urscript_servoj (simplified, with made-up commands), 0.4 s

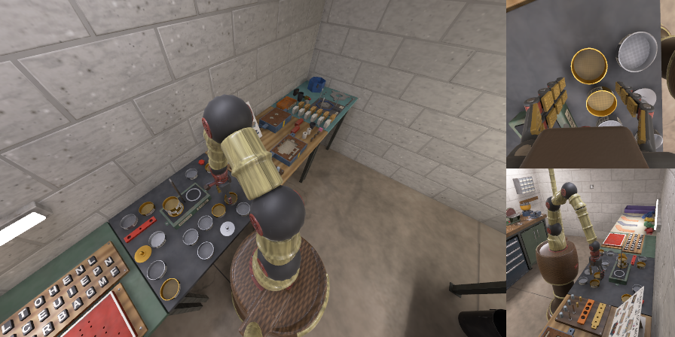R joints 18 12 40 106 1 23 86, 457 -135 84, 0 1 -100, -97 26 1, 96. Torso joints 276. Base. Camera 26 131 961, 40 -47 -79, -77 -64 0
servoj([0.3132, 0.2179, 0.6925, 1.8416, 0.0240, 0.3932, 1.4982])
rq_move(70)
set_torso([0.276])
set_base([0.000, 0.000, 0.0000])

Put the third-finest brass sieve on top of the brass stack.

servoj([0.3750, 0.2463, 0.7039, 1.8221, -0.0024, 0.3685, 1.4589])
set_base([0.000, 0.000, -0.0001])
